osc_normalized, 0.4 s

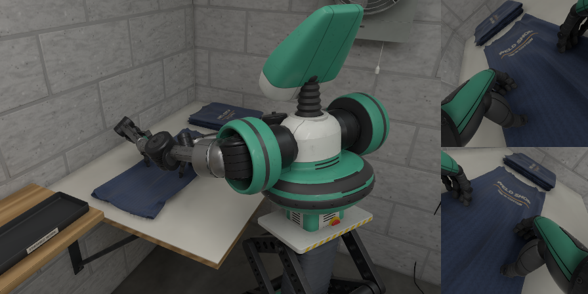R 534 157 819, 21 11 -97, 62 -78 4, 76, tips 15 2 124, 21 92 126, 4 92 125, -13 92 122, -28 93 108. L 668 243 819, -7 -8 -99, -48 87 -3, 61, tips 15 -8 125, 21 -83 126, 4 -86 125, -12 -82 122, -28 -84 109. Base. Camera -575 655 1563, 76 -45 -47, -51 -86 1

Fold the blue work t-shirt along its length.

[0.004, -0.005, -0.006, 0.000, 0.000, 0.000, -0.32, 0.005, 0.019, 0.000, 0.000, -0.015, 0.000, 0.000, -0.022, -0.001, 0.001, -0.020, -0.001, 0.006, -0.042, 0.003, 0.001, -0.005, 0.005, 0.000, 0.000, 0.000, 1.00, 0.019, -0.212, -0.077, -0.003, 0.161, -0.038, 0.003, 0.130, -0.018, 0.000, 0.084, 0.000, 0.000, 0.086, 0.000, 0.000, 0.000, 0.000]
